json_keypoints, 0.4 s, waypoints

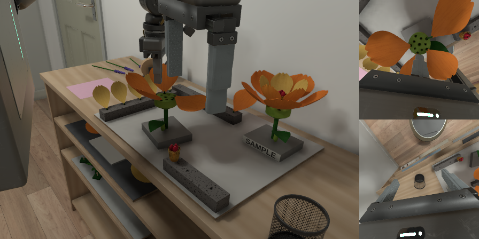R 342 -218 1243, 0 0 -100, 0 100 0, 110. L 439 226 1082, 0 0 -100, -51 -86 0, 0. Base. Camera 201 -524 1371, 33 82 -47, 93 -37 1
{"right": {"points": [341.6, -218.0, 1363.2, 341.8, -282.8, 1243.1, 341.8, -152.8, 1243.4]}, "left": {"points": [439.2, 225.0, 1202.1, 434.2, 217.0, 1082.1, 444.4, 234.1, 1082.1]}, "base": [0.0, 0.0, 0.000]}

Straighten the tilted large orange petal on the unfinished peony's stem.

{"right": {"points": [342.5, -217.7, 1362.9, 342.6, -282.4, 1242.7, 342.7, -152.4, 1243.0]}, "left": {"points": [447.6, 210.0, 1201.6, 435.3, 201.8, 1081.2, 455.6, 231.5, 1082.5]}, "base": [0.1, 0.0, 0.000]}
